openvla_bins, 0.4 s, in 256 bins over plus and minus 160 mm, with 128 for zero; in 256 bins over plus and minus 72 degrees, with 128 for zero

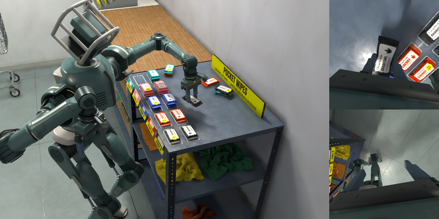R -263 129 1215, -1 81 59, -50 50 -71, 110. L 148 -58 1779, 9 87 49, -72 40 -57, 43. Base. Camera 1065, 1 -81 -58

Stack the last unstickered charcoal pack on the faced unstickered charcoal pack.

128 128 128 128 128 128 255 117 180 54 128 148 143 99 128 128 128
